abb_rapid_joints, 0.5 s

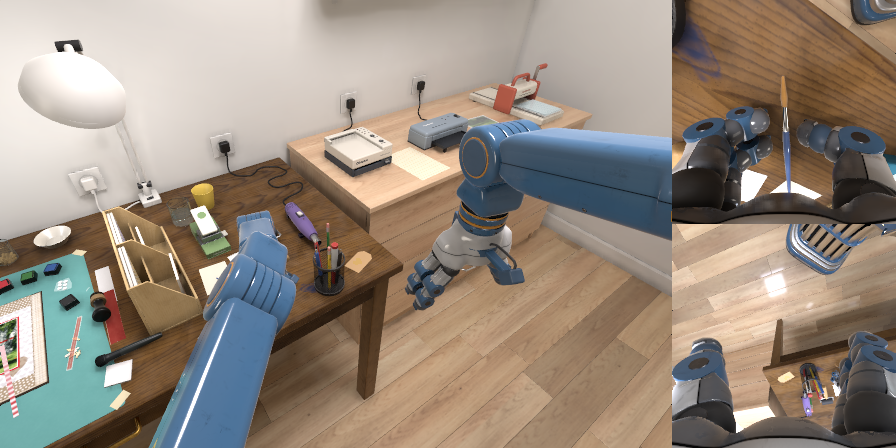R joints -12 27 8 91 -24 71 -86, 478 -100 326, 0 0 -100, -41 91 0, 115, tips 0 -72 116, 15 70 117, -15 70 117. L joints -4 82 -57 44 44 61 -41, 646 293 29, 6 -1 -100, -97 24 -6, 22, tips 0 23 108, 15 -22 110, -15 -22 110. Torso joints 150. Camera 65 16 747, 77 14 -62, 19 -98 0
T_ROB_R: MoveAbsJ [-11.8,26.7,8.2,91.0,-24.1,71.3,-85.5], vmax, fine, tool0;
T_ROB_R: g_MoveTo 114.6;
T_ROB_R: Set_thumb [0.0,-71.7,115.7];
T_ROB_R: Set_index [15.3,70.5,117.4];
T_ROB_R: Set_middle [-15.3,70.5,117.4];
T_ROB_L: MoveAbsJ [-4.3,81.9,-56.8,44.2,43.6,61.0,-41.3], vmax, fine, tool0;
T_ROB_L: g_MoveTo 22.3;
T_ROB_L: Set_thumb [0.0,23.0,108.1];
T_ROB_L: Set_index [15.0,-21.6,109.7];
T_ROB_L: Set_middle [-15.2,-22.1,109.6];
Set_torso [150.3];

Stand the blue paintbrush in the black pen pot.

T_ROB_L: MoveAbsJ [-3.3,83.3,-56.2,42.9,43.5,60.4,-41.5], vmax, fine, tool0;
T_ROB_L: g_MoveTo 22.0;
T_ROB_L: Set_index [15.0,-21.9,109.8];
T_ROB_L: Set_middle [-15.2,-22.0,109.7];
